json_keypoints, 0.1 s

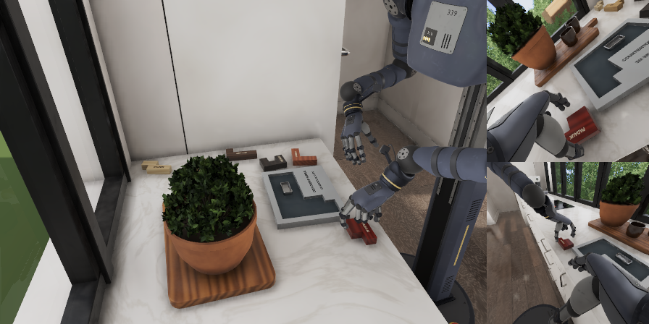R 237 -74 1004, -33 49 -81, 83 56 -1, 96, tips 15 -12 123, 21 106 124, 4 106 125, -13 107 122, -28 104 102. L 401 150 941, 0 0 -100, -99 16 0, 78, tips 15 -1 125, 24 -94 126, 6 -93 125, -10 -40 66, -21 -39 60. Base. Camera 910 816 1649, -22 -82 -53, -95 30 -6
{"right": {"points": [276.9, -132.5, 1100.4, 188.7, -106.6, 1003.9, 284.9, -41.8, 1003.1], "thumb": [15.0, -12.0, 123.1], "index": [21.1, 105.7, 124.2], "middle": [4.0, 106.3, 125.3], "ring": [-12.5, 106.7, 121.6], "little": [-28.1, 104.4, 102.2]}, "left": {"points": [400.3, 149.8, 1061.0, 352.7, 157.7, 940.8, 449.1, 142.2, 941.3], "thumb": [15.1, -0.6, 124.7], "index": [23.9, -93.5, 125.7], "middle": [5.8, -93.1, 125.3], "ring": [-9.8, -40.3, 66.3], "little": [-21.2, -39.2, 59.8]}, "base": [0.0, 0.0, 0.000]}

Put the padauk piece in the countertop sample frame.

{"right": {"points": [277.2, -132.7, 1100.5, 188.9, -106.5, 1004.2, 285.2, -41.8, 1003.4]}, "left": {"points": [401.2, 150.0, 1044.9, 362.2, 156.2, 925.1, 439.4, 143.7, 924.8], "thumb": [15.1, -11.6, 124.7], "index": [23.8, -82.5, 125.7], "middle": [6.8, -81.1, 125.3], "ring": [-10.2, -40.4, 66.0], "little": [-20.5, -38.8, 59.9]}}
